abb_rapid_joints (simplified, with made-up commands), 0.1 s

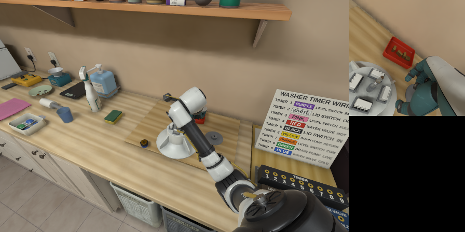R joints 19 27 112 -2 -107 51, 456 -425 1048, 2 1 -100, 58 -82 0, 26, tips 15 19 124, 15 76 125, 6 44 74, -10 40 65, -21 39 58. Torso joints 424. Base. Head -35 40. Camera 64 -52 1537, 62 -44 -65, -57 -82 0
MoveAbsJ [19.4,27.3,111.8,-1.7,-106.8,50.8], v10, fine, tool0;
g_MoveTo 26.2;
Set_thumb [14.9,18.5,124.0];
Set_index [15.3,75.9,125.5];
Set_middle [6.0,43.6,74.1];
Set_ring [-10.2,40.5,65.5];
Set_little [-21.5,39.4,58.1];
Set_torso [424.2];
Set_base [0.0,0.0,0.0];
Set_head [-35.0,39.9];

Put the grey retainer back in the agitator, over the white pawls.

MoveAbsJ [13.2,35.9,111.3,3.7,-104.9,68.2], v400, fine, tool0;
g_MoveTo 26.3;
Set_thumb [15.0,18.3,124.0];
Set_index [15.3,76.2,125.5];
Set_middle [5.7,43.9,74.3];
Set_ring [-10.4,40.6,65.2];
Set_little [-21.5,39.3,59.6];
Set_base [-0.2,0.0,0.0];
